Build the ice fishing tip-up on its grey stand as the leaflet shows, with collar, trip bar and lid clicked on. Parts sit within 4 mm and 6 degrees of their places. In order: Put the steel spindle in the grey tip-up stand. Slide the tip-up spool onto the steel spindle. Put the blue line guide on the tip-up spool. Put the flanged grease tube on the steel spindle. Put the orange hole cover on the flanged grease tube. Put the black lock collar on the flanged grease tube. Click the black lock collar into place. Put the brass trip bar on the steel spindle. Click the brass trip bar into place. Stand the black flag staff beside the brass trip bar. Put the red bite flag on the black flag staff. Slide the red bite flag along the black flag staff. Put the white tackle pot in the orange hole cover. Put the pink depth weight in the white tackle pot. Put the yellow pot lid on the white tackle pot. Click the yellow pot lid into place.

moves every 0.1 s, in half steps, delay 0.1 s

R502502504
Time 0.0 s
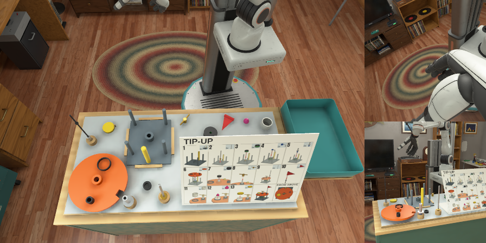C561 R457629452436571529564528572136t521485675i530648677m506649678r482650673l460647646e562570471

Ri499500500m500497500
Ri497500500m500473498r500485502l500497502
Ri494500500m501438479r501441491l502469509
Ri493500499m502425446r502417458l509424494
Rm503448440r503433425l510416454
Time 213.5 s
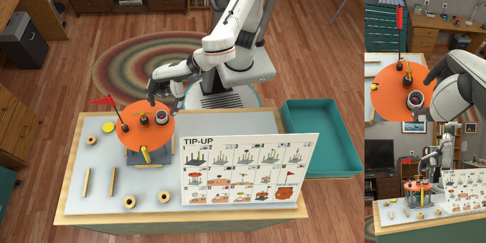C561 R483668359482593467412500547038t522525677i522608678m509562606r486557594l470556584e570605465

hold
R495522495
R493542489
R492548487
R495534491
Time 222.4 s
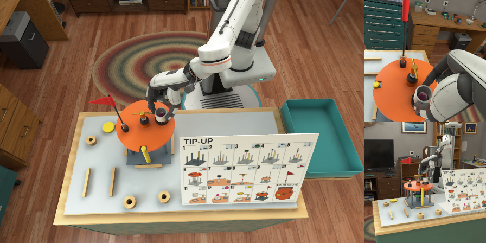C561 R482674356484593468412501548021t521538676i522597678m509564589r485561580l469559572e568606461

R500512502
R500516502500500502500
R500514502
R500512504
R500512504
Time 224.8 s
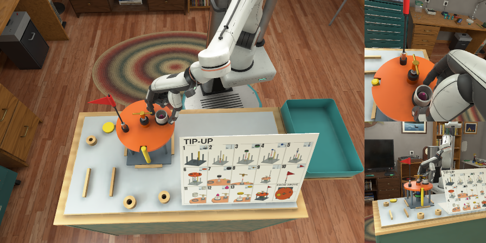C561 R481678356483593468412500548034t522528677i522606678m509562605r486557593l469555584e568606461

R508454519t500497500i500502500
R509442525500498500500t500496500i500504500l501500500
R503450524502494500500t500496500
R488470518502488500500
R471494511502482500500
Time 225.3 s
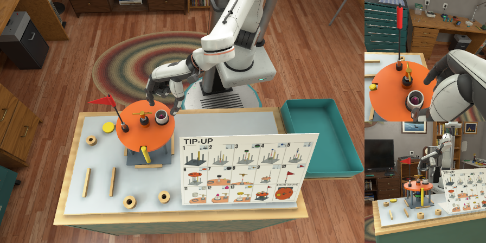C561 R483667360483593468411500546041t522523677i522610678m509562605r486557594l470556584e570605466

R455506507504474502500
R442506507506468501500
R440504507506466501500
R444502506504468502500
R448498506502470504500
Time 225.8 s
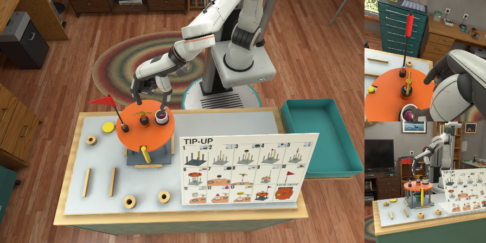C561 R470667362493595470402499520043t522522677i522611678m509562605r486557594l470556584e567605467

R452498506502472504500
R457496507502476504500
R459494507502478502500
R462496506502478502500
R462498504502478502500
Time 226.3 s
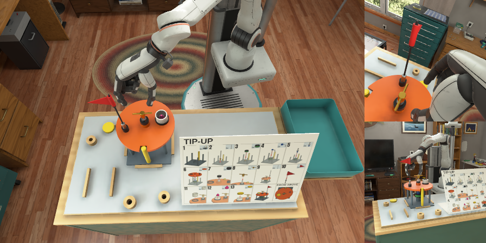C561 R459666363498596472400497497043t522522677i522611678m509562605r486557594l470556584e563606466

R464500504502480502500
R464504506502480502500
R466506506502480502500
R466506506502480502500
R466508504502480502500
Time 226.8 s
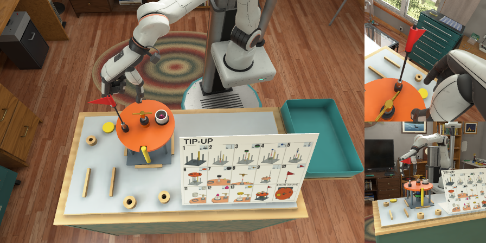C561 R449666364503597476403497477043t522522677i522611678m509562605r486557594l470556584e556608463

R466512504502480502500
R464516506502480502500
R464520506502480502500
R464524506502480502500
R466528504502480502500
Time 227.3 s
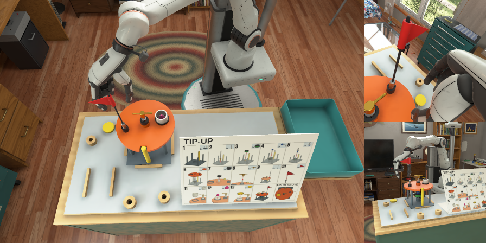C561 R440669364506598480409497458043t522522677i522611678m509562605r486557594l470556584e547612460

R464534506502478502500
R462538506502478502500
R461546507502478502500
R462552504502478502500
R460560505502476502500
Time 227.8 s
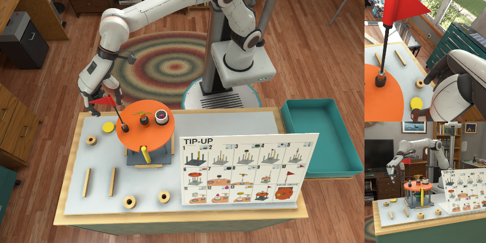C561 R429679365509598485420498440043t522522677i522611678m509562605r486557594l470556584e535619456

R460564505502476502500
R461572507504478502500
R468574504502480500500
R480570502500486500500
R492556501500494502500
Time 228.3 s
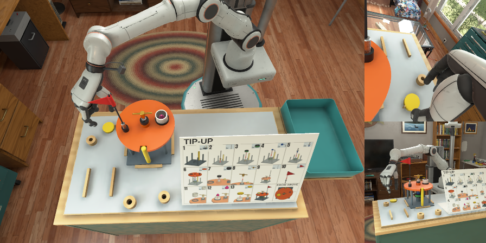C561 R419697366512599491436501423043t522522677i522611678m509562605r486557594l470556584e520632452

R502532500500498502500
hold
R502500504
hold
hold
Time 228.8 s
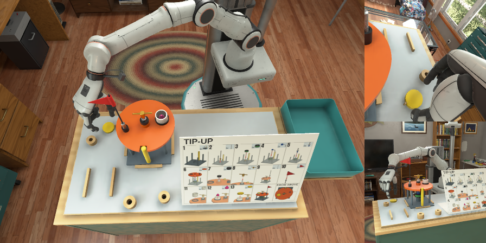C561 R418705366511599492438501421043t522522677i522611678m509562605r486557594l470556584e518634451

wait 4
R508520499
R512540497
R512546497
R508536499
R504520502
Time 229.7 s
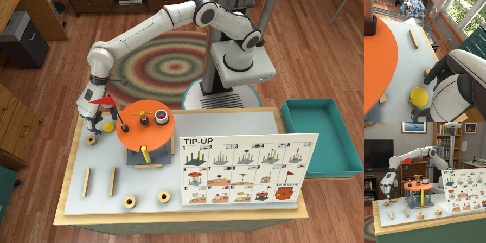C561 R419712365511599492438501421043t522522677i522611678m509562605r486557594l470556584e518634450

R502508504
hold
Rt500507500i500495500
hold
Ri500495500
Rt500504500
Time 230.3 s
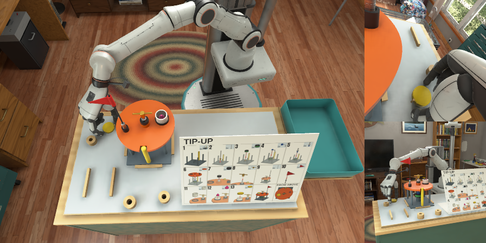C561 R420714365511599492438501421038t522525677i522607678m509562605r486557594l470556584e518634450

Rt500507499i500494499m500500497r500500498l500500498
Rt500512499i500491499m500499495r500500496l501500496
Rt500512499i500491499r500500496l501501496
Rt500510499i500493499m500500495r500500496l501501496
Rt500510499i501493499m500500495r500500496l501501496
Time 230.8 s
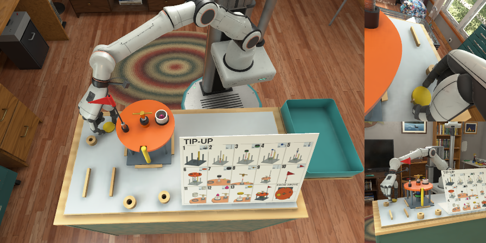C561 R420714365511599492438501421026t522532676i522599677m509561600r486557590l470556580e518634450

Ri501492499m500500496r500501496
Rt500510498m500500496r500501496l500501497
Ri501491499m500500496r500501496l500501497
Rm500500496r500501496l500501497
Rm500501497r500501497l500501497
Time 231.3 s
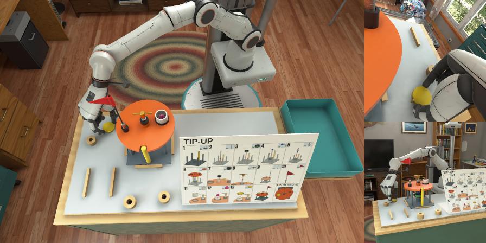C561 R420714365511599492438501421026t521533676i522599678m509561593r486558583l470558575e518634450

Ri501491498m500502498r499501497
R502494504t501511498i501490498m500502498r499502498l500501499
R502480504
R500466504m500501499r500502499
R500462504
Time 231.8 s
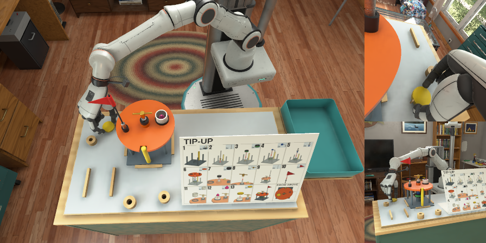C561 R420711365511599492438501421026t522533676i522599678m509564589r486560580l469559572e519634451

R502474504
R502490502
hold
hold
hold
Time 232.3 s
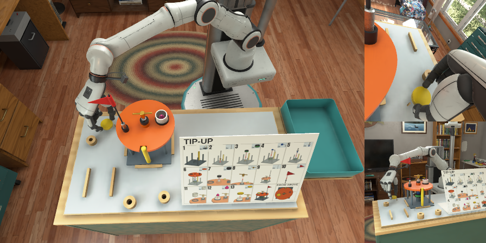C561 R420707365511599492438501421027t522533676i522599678m509564589r486561579l469559572e519633451

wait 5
R511474509500502500500
R522444516
R531416523498504500500
R535406526500506500500
R537400526500508500500
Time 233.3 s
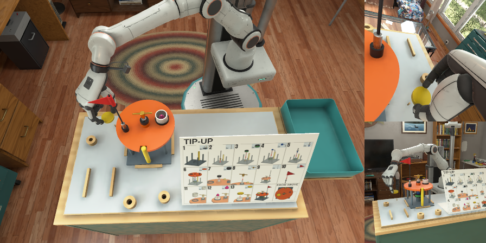C561 R424693368511599491436500423027t522533676i522599678m509564589r486561579l469559572e524627454

R539400524500508498500
R545406523502512498500
R549420520502516500500
R552440514500518500500
R552458510500520498500
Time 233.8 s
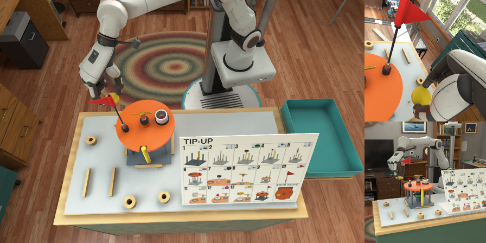C561 R437668373509599489426499433027t522533676i522599678m509564589r486561579l469559572e541614461

R547476505502522498500
R547482503502522500500
R544488501502520500500
R542492501500520500500
R538496500500520500500
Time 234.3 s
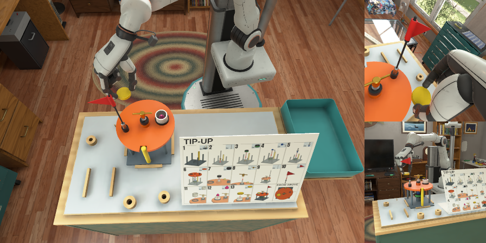C561 R448663373507599488414500448027t522533676i522599678m509564589r486561579l469559572e552609465

R540496499500520500500
R540498497500520500500
R538500498502520500500
R538502498502520500500
R540500499500520500500
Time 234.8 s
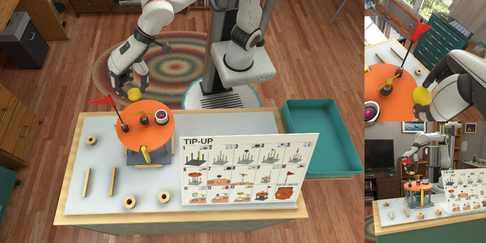C561 R459663371504599486405499468027t522533676i522599678m509564589r486561579l469559572e562605468

R540500499500522500500
R542500499500522500500
R546502497502524498500
R548502496502524498500
R550504494502526498500
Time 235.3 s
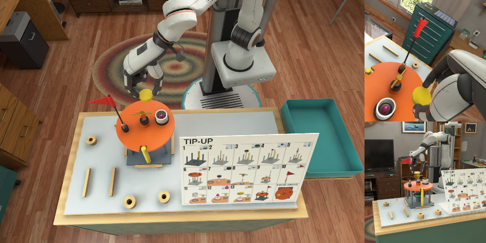C561 R469662370501599486401499488027t522533676i522599678m509564589r486561579l469559572e567604470

R550502494500530500500
R553502490500532500500
R554502484500534498500
R539504473502532498500
R522504463502528498500
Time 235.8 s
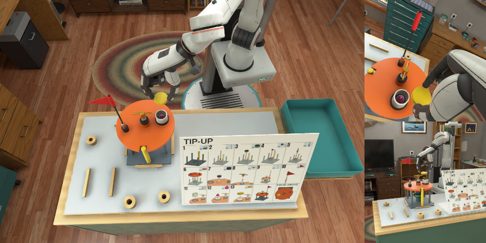C561 R482662366495599485402498517027t522533676i521599678m509564589r486561579l469559572e570604469

R501510460502520498500
R489514461502512498500
R489528473500506498500
R492536487
R498524498500500500500
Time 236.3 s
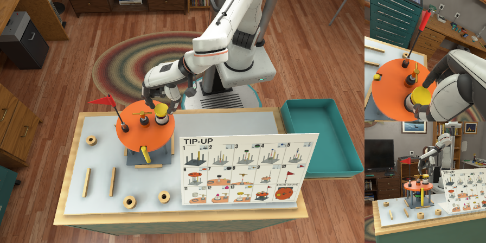C561 R482667356494599487405498532027t522533676i522599678m509564589r486561579l469559572e565608456

R500508502
hold
hold
R500506504498500500500
R501512506498500502500
R501514506
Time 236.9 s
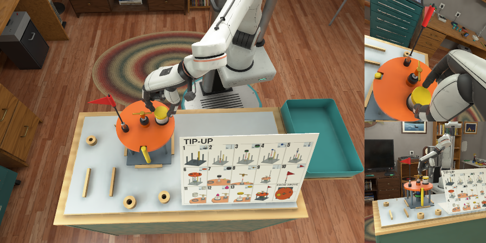C561 R481669356494599486405498532027t522533676i522599678m509564589r486561579l469559572e564608455

R500514504
R500516502
R500518504
R500512504
hold
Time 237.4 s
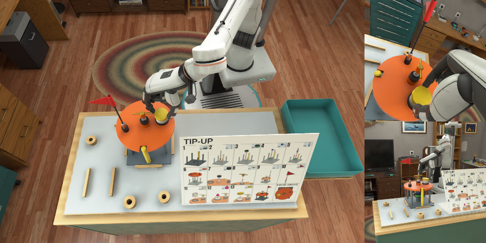C561 R481672356492599486405497532027t522533676i522598678m509564589r486561579l469559572e565608456

hold
R500504504
R500502504
hold
R498502504
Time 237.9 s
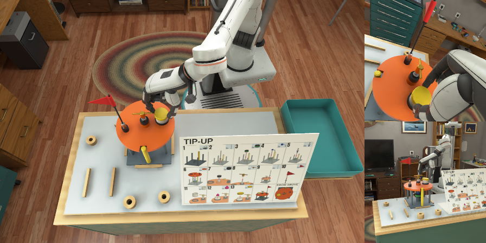C561 R481672356492599486405497531027t522533676i522598678m509564589r486561579l469559572e565608455

R498504504
R498506502
R500506504
R500504504
hold
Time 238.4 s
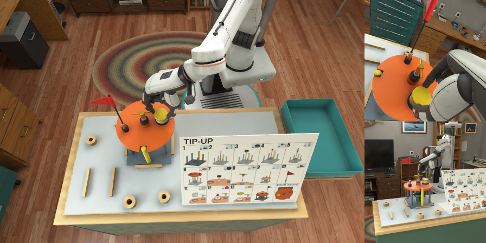C561 R481673356493599487405498532027t522533676i522598678m509564589r486561579l469559572e565608455

hold
hold
R500502504
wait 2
R498504504t500508499i501492499
Rt500503500i500497500
R500502504t500499500i500501500
Rt500499500i500501500
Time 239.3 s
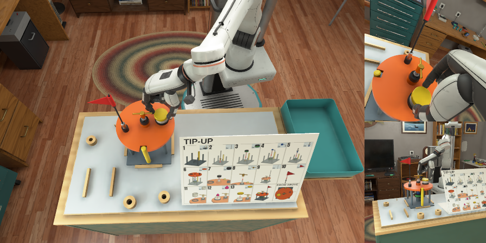C561 R481673356493599486405498532029t522531677i521599678m509564589r486561579l469559572e564608455

Rt500498500i500502500
Rt500498500i500502500
Rt500495500i500506500m500499503r500499502l500499502
Ri500506500m500499508
Rm500497510r500497508l501497507
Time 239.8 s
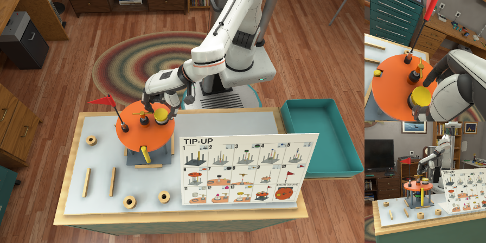C561 R481674356493599487405498532035t522527677i521605678m509563591r486560581l469559573e564608455

Rm500499510r500498506l501499504
Rm500500507l501498507
Rm499501505r500500503l501499506
Rl501498504
R500496502502500498500r500500503l501500502
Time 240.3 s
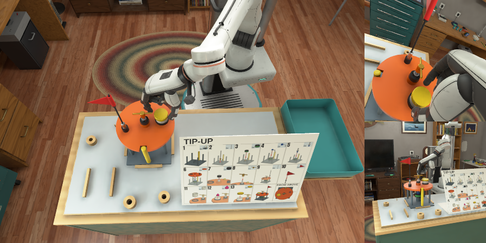C561 R481673356493599486405498532038t522525677i521607678m509562605r486558589l470555583e565608455

R500492502506500497500m500500501r500500503l500500501
R500488502507500495500r500500503
R502488500507500495500r500500503
R500488500507500495500r500499502
R500490502507500495500
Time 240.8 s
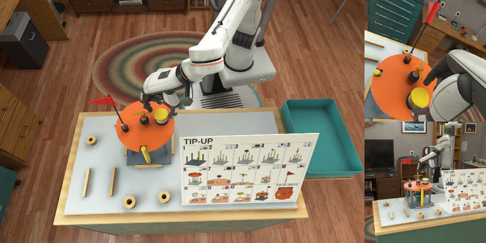C561 R481671356496600492405499532038t522525677i521608678m509562605r486558593l469555584e563609452

R500490502507500495500
R502492502506500497500
hold
hold
hold
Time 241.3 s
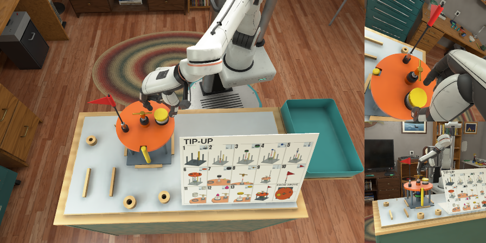C561 R481669356499600497405500532038t522525677i521608678m509562605r486557594l469555584e561611448

Rt500506500i500494500
hold
Ri500494500
Rt499504500i499494500
Rt499504500i499494500
Rt500504500i500494500
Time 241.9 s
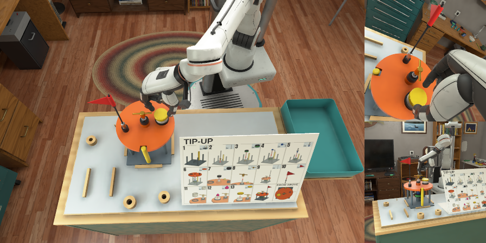C561 R481669356499600497405500532025t521533677i521599678m509562605r486557594l469555584e561611448

Rt500505500i500493500
Rt500505500i500493500
Rt500505500i500493500
Rt500505500i501493500
Rt500505500i501493500
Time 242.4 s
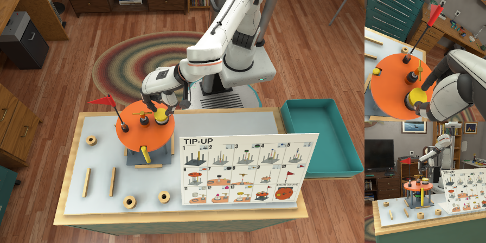C561 R481669356499600497405500532013t522540677i522588679m509562605r486557594l469555584e561611448

Rt500505500i501493500
Rt500505500i501493500
Rt500505500i501493500
Rt499505500i500493500
Rt499505500i500494500
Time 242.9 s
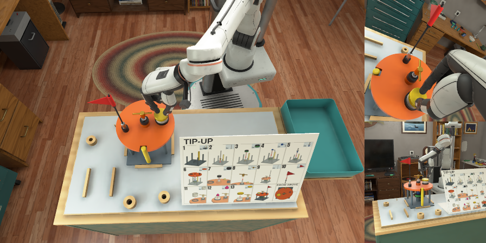C561 R481669356499600497405500532000t522548677i523578679m509562605r486557594l469555584e561611448

Rt500505500
Rt500506500
Rt500506500
Rt500506500
Rt501505498i501495498r500500499
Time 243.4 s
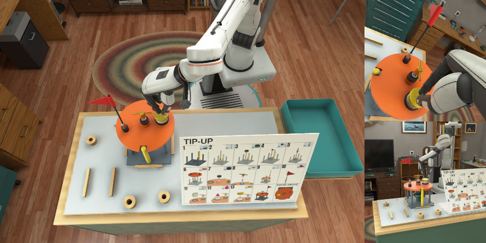C561 R481669356499600497405500532000t521556677i523575679m509562605r486557594l469555584e561611448

Rt501508497i502491497m500499495r500500496l501501496
Rt501504498i501495498r500500496
Rt500504499i500496499m500500495r500500496l501501496
Rm501500496r499501496l500501497
R500506504t500504499m500501497
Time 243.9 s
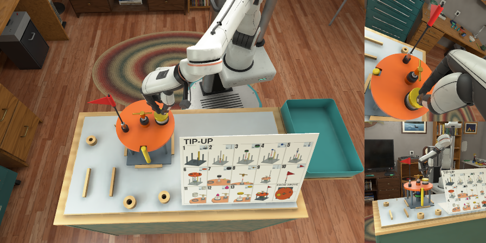C561 R481669356499600497405500532000t521556677i523574678m509562599r486557588l470557579e561611448

R502516504i501496499m500501498r499502498
R502524504i501497499r500501499
R502526504
R500534504t501510497i501491497
R500542502t503523491i504477491
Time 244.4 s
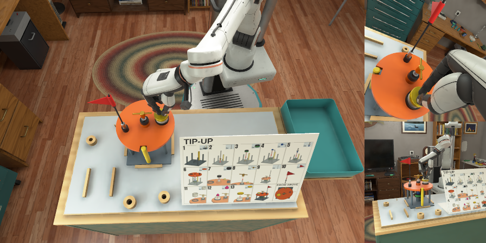C561 R481671356498600495405500531000t521556677i524574678m509563597r486558586l469557578e561611449

R500548504t505536484i507465483m500500497r500501497l501500498
Rt505537484i507464482m500500496r500501496l501501497
Rt505536484m500500496r500501496l501501497
Rm500501496r500501497l500501497
Rr499501497
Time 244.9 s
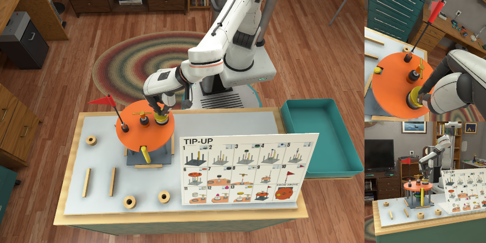C561 R482671356498600494405500531000t521557676i524571678m509563592r486559582l470558574e562611449

R498538502t504530487i506471486m500501497r499502498l500501498
R498524502t503526490i504475489r499502498
R498510502t503523491i504478490
R498498502t502521493i503480492
R498492504t502516494i501485494m500500501r500500501l500500501
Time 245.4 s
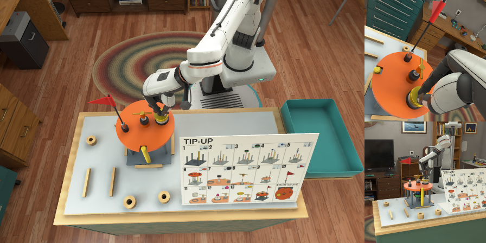C561 R482671356499600496405501532000t521557676i525572678m509564589r485561580l469559572e561611449

Rt501497499i500505500m500500503r501497504l501499502
R500496504t500474501i498526501m500499508r501496510l501498506
Rt501469501i498532501m500498509r500497511l501498506
Ri498528500m500499506r500499508
Rm500500503r500500503l500499502
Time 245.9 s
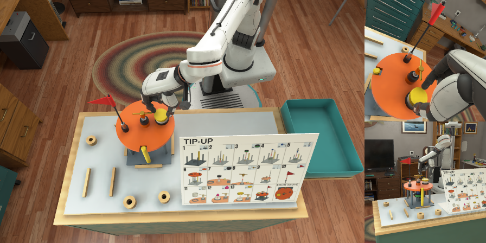C561 R481670356499600497405500532028t521531677i522600679m509562598r486557591l469557579e561611448

Rm500500503r500500502l500500502
Rm500499506l500500502
Rl500500502
Rm500500503l500500502
hold
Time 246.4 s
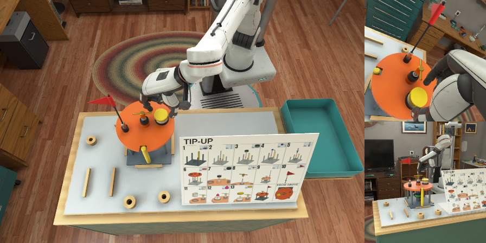C561 R481670356499600497405500532038t522525677i521608678m509562605r486557593l469557582e561611448

Rl501499502
R500508504
R500518504
R500526504
R502528504l500500501
R502520504
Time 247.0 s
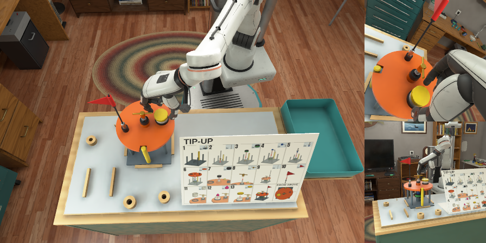C561 R481673356499600497405500532038t522525677i521608678m509562605r486557594l470556584e561611448

R500510504
hold
hold
Rt500503499i500497499
Rt500508499i501492499m500500498r500501498l501500498
Rt500506500i500495500m500500501r500501500l501500500
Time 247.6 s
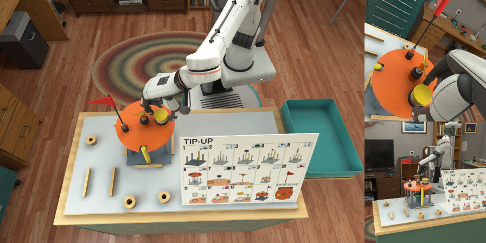C561 R481675356499600497405500532035t522527676i522606678m509562605r486557593l470556585e561611448

Ri499497500m500500501r500500501
Rt499503500i499497500
Rt500504500i500496500
Rt499500500i500501500
Rt500505499i500495499m500500499r500500499l500500499
Rt501511498i501490498m500500496r500500496l500500496
Rt502515497i502485497m500499495l501500496
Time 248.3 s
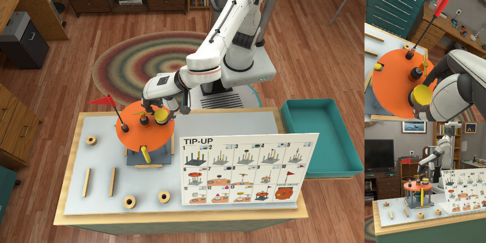C561 R481675356499600497405500532027t521533677i521602678m509562605r486557594l470556585e561611448

R502502504t501514497m500500495r500500496l501501496
R502504504t501514497i502486497m500500495r500500496l501501496
Rm500500496r500500496
R500504504m500500496r500501496l500501497
Rm500500496r499501496l500501497
